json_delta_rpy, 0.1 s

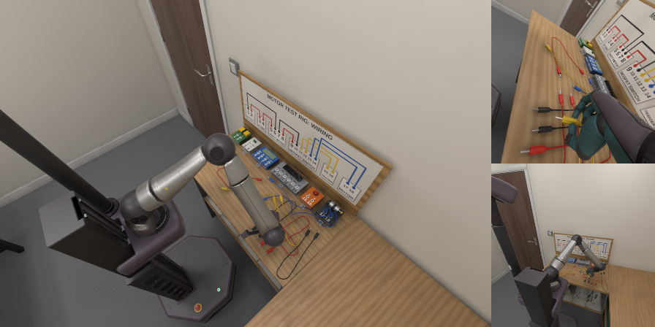R 427 -245 887, 3 -2 -100, 56 83 0, 2, tips 17 34 106, 19 58 108, 6 45 63, -10 43 56, -22 42 51. Base. Camera 174 -523 1862, 33 50 -80, 78 -62 -7

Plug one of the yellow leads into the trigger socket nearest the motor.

{"arm": {"position": {"x": 11.9, "y": -20.5, "z": 2.8}, "rotation": {"roll": -2.2, "pitch": -3.1, "yaw": 0.1}, "grip": 0.00}}
